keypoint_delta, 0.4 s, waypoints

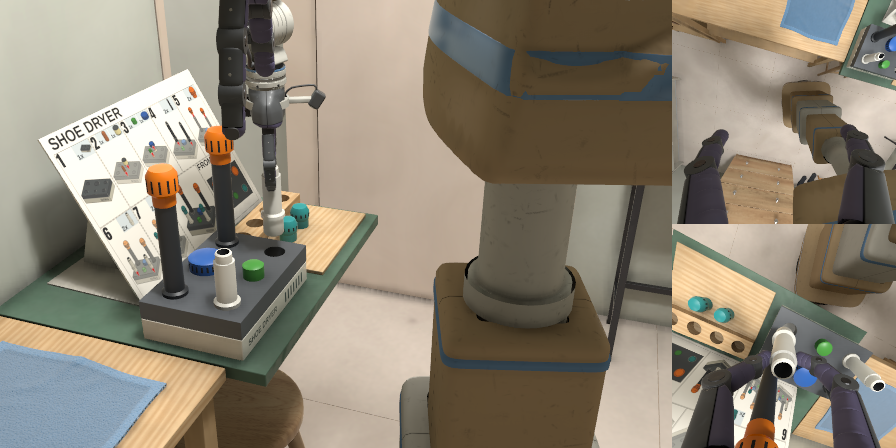R -104 470 1087, 0 100 0, 7 0 -100, 23, tips 0 -21 145, 0 19 146. L -65 164 552, 0 100 0, 6 0 100, 126, tips 0 75 146, 0 -74 147. Base. Camera 666, 0 45 89, 100 1 0

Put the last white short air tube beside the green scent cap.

R501516488502500484500500513t500521491i500469485 L500500500 B500500500
